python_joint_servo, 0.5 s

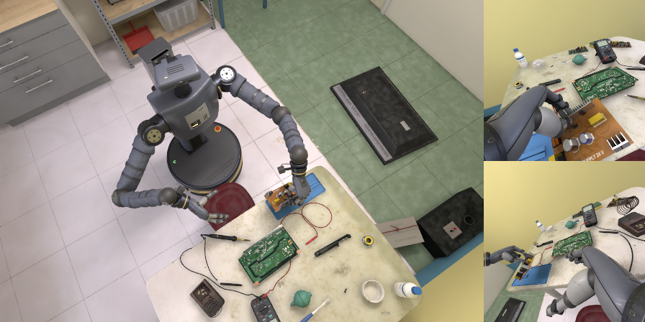R joints 35 61 -15 124 70 -55 88, 533 -194 913, 24 88 -42, 95 -29 -8, 96, tips 15 -12 123, 21 105 124, 4 106 125, -12 107 122, -28 104 103. L joints 78 17 -45 66 60 -75 36, 714 51 880, -3 -43 -90, -99 14 -3, 5, tips 16 -36 124, 23 -56 125, 6 -55 125, -10 -42 56, -22 -41 51. Torso joints 452. Base. Camera 847 -287 2137, -31 22 -93, 65 76 -4
right.servo_j([0.612, 1.061, -0.261, 2.164, 1.230, -0.967, 1.542])
right.gripper.move(0.096)
right.move_thumb(0.015, -0.012, 0.123)
right.move_index(0.021, 0.105, 0.124)
right.move_middle(0.004, 0.106, 0.125)
right.move_ring(-0.012, 0.107, 0.122)
right.move_little(-0.028, 0.104, 0.103)
left.servo_j([1.358, 0.296, -0.792, 1.150, 1.042, -1.303, 0.632])
left.gripper.move(0.005)
left.move_thumb(0.016, -0.036, 0.124)
left.move_index(0.023, -0.056, 0.125)
left.move_middle(0.006, -0.055, 0.125)
left.move_ring(-0.010, -0.042, 0.056)
left.move_little(-0.022, -0.041, 0.051)
torso.move(0.452)
base.move(0.000, 0.000, 0.000)

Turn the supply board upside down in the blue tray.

right.servo_j([0.716, 0.948, -0.348, 2.110, 1.220, -0.989, 1.491])
right.move_ring(-0.012, 0.106, 0.122)
right.move_little(-0.028, 0.104, 0.102)
left.servo_j([1.164, 0.361, -0.610, 1.321, 1.176, -1.171, 0.762])
left.gripper.move(0.000)
left.move_thumb(0.023, -0.083, 0.092)
left.move_index(0.018, -0.029, 0.111)
left.move_middle(0.004, -0.033, 0.110)
left.move_ring(-0.011, -0.042, 0.056)
left.move_little(-0.021, -0.041, 0.051)
